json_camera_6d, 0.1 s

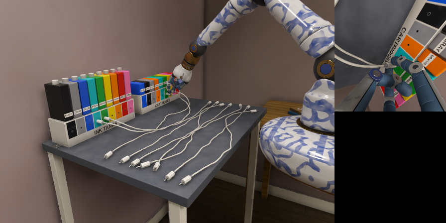R 25 -100 1184, -41 67 62, -65 -69 31, 19, tips 0 28 100, 11 3 148, -13 4 149. Base. Camera 352, -4 -95 -31
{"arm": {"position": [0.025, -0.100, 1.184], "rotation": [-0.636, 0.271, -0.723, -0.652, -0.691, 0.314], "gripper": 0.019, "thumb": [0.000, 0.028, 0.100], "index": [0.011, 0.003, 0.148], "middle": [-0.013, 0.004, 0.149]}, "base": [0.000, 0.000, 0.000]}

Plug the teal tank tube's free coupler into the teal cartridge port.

{"arm": {"position": [0.013, -0.082, 1.195], "rotation": [-0.559, 0.270, -0.784, -0.697, -0.665, 0.268], "gripper": 0.005, "thumb": [0.000, 0.028, 0.101], "index": [0.001, 0.001, 0.143], "middle": [-0.001, 0.002, 0.143]}, "base": [0.000, 0.000, 0.000]}
